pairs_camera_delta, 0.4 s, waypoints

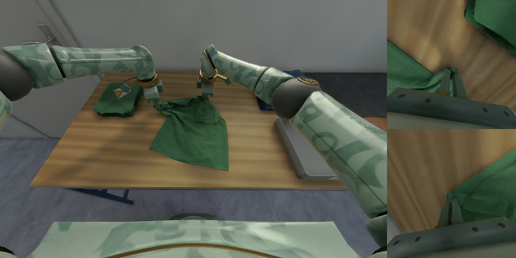R 58 -160 647, -1 39 92, -1 92 -39, 4. L -164 -110 590, 1 52 86, -25 -83 50, 8. Base. Head 0 55. Camera 471, 0 -57 -82

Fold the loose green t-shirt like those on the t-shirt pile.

R: position x=+0 y=+0 z=+0 grip=-4 | L: position x=-33 y=-1 z=+0 rotation rx=+0.0 ry=+1.8 rz=+3.3 grip=-1 | base forward=+0 left=+0 turn_left=+0.0
